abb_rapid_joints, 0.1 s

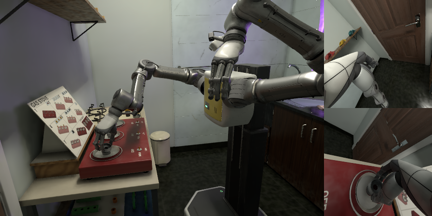R joints 105 22 -103 84 69 -42 53, 723 143 117, 15 -15 -98, 71 70 0, 43, tips 14 20 134, 26 79 136, 7 80 136, -11 46 60. L joints 110 120 -62 117 -88 111 -120, 342 481 406, 0 0 -100, -71 -70 0, 104, tips 9 10 133, 25 -112 135, 6 -113 135, -11 -113 131. Torso joints 656. Base. Camera 643 1016 535, -21 -94 -28, -97 23 -4
T_ROB_R: MoveAbsJ [105.2,22.0,-103.2,84.2,69.1,-42.3,52.7], vmax, fine, tool0;
T_ROB_R: g_MoveTo 43.0;
T_ROB_R: Set_thumb [13.6,20.3,134.0];
T_ROB_R: Set_index [26.3,79.2,135.8];
T_ROB_R: Set_middle [7.2,79.9,135.5];
T_ROB_R: Set_ring [-10.8,46.2,60.3];
T_ROB_L: MoveAbsJ [110.1,119.9,-62.2,117.1,-88.4,111.4,-120.1], vmax, fine, tool0;
T_ROB_L: g_MoveTo 103.7;
T_ROB_L: Set_thumb [8.8,9.9,133.1];
T_ROB_L: Set_index [24.9,-112.5,134.8];
T_ROB_L: Set_middle [6.5,-112.6,135.3];
T_ROB_L: Set_ring [-11.4,-113.2,131.3];
Set_torso [656.1];
Set_base [0.0,0.0,0.0];

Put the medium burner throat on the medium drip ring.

T_ROB_R: MoveAbsJ [104.9,22.2,-103.0,83.4,72.1,-40.8,51.0], vmax, fine, tool0;
T_ROB_R: g_MoveTo 28.2;
T_ROB_R: Set_thumb [14.6,35.4,131.2];
T_ROB_R: Set_index [25.4,72.0,134.7];
T_ROB_R: Set_middle [6.9,71.8,133.6];
T_ROB_R: Set_ring [-10.8,46.3,60.2];
T_ROB_L: MoveAbsJ [110.1,119.9,-62.3,117.2,-88.4,111.3,-120.1], vmax, fine, tool0;
Set_base [-0.1,-0.2,0.0];
